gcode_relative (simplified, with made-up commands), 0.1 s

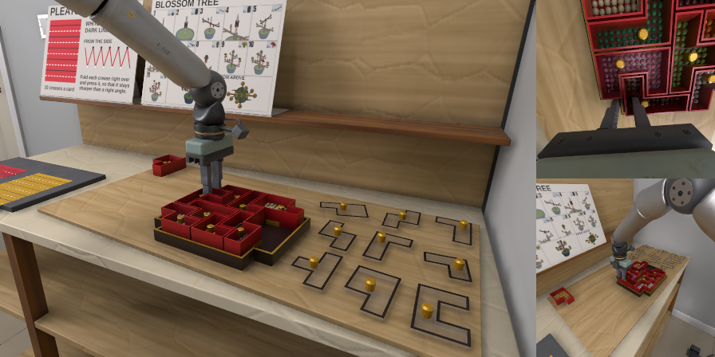R 630 -130 54, 0 0 -100, -100 9 0, 24. Base. Camera -8 -549 346, 86 38 -33, 41 -91 1

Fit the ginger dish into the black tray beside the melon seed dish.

G91 G1 X0.0 Y-0.2 Z3.0
